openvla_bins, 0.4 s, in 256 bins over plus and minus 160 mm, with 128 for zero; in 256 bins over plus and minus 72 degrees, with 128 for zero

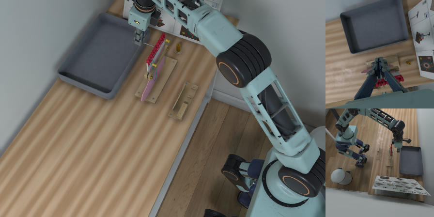R -83 -243 1061, -16 36 92, 42 -82 39, 1. Base. Camera 1825, -3 -45 -89

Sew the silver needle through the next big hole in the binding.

130 129 127 128 128 129 0 128 128 128
